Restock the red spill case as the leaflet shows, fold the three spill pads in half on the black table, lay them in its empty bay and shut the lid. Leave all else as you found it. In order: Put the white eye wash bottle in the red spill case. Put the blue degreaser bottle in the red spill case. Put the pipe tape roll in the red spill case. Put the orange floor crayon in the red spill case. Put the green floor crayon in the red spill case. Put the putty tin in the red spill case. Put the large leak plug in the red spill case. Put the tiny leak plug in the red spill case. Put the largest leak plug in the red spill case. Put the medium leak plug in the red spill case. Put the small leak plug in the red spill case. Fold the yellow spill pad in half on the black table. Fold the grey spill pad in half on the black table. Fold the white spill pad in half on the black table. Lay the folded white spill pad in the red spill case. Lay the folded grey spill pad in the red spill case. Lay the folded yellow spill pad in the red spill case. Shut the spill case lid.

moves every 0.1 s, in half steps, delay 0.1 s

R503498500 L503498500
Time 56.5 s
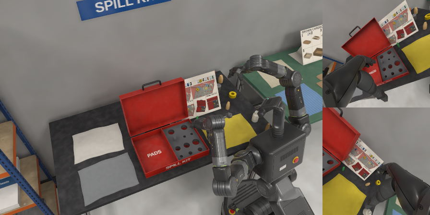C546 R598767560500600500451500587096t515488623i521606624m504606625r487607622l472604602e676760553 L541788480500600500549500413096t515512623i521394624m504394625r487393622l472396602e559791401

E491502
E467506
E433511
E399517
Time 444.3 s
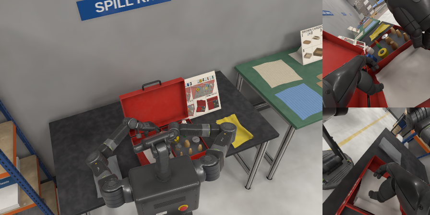C546 R479847480510599504408511463047t515516625i524578626m506578625r490540566l479539559e574798486 L462847521512599505408513463047t515485624i524422625m507422625r490460566l479461560e391809449

R423492461498502505500e436510526 L426492465498502505500e444488468
R425492462499500506500 L426492465497502507500e448488468
R425492462499500506500 L428492466497502507500e452490465
R427492463499502506500 L428494466498502505500e455490464
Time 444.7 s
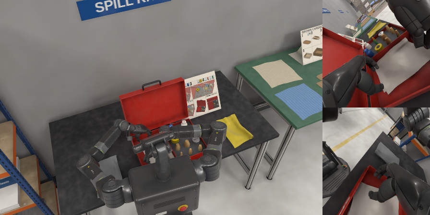C546 R464846472507600503407507464048t515516625i524578626m506578625r490540566l479539559e561800490 L447846514507600503407508464047t515485624i524422625m507422625r490460566l479461560e381807442

R427492463498502505500 L430494466498502505500
R428492461498502505500 L428492466498502505500
R428494461499500506500 L430492465497502507500
R429494464499502506500 L430494466497502507500
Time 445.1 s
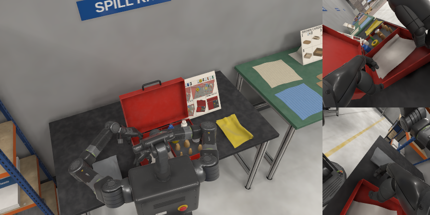C546 R450845465503600501407503464048t515516625i524578626m506578625r490540566l479539559e547803492 L433845508504600502406504465047t515485624i524422625m507422625r490460566l479461560e373805435

R427494463499502506500 L430494466497502507500
R429498464498502505500 L431498467498500505500
R430506465498500505500 L433504468498500505500
R434518466498500505500 L435518469498502505500
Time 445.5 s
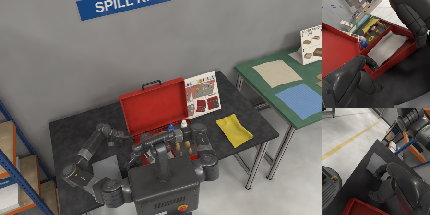C546 R436846458500600500406500465048t515516625i524578626m506578625r490540566l479539559e533805491 L420846502500600501406500466047t515485624i524422625m507422625r490460566l479461560e366803427

R436528467499502506500 L436530471498502505500e475494463
R438534468499502506500 L438538472498502505500
R438538468499502506500 L440538473498502505500
R441542471499502506500 L444542473498502505500
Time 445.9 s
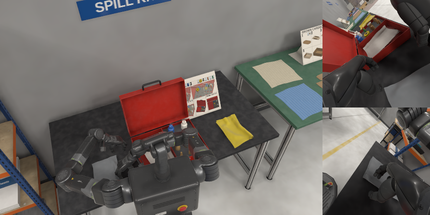C546 R423853452497600499406497466048t515516625i524578626m506578625r490540566l479540559e522811487 L408853496497600499406497467047t515485624i524422625m507422625r490460566l479461560e362803420

R448544474499502506500 L452544476
R464546482 L465546484498500504500
R481546489 L483546490
R494540495 L494540495
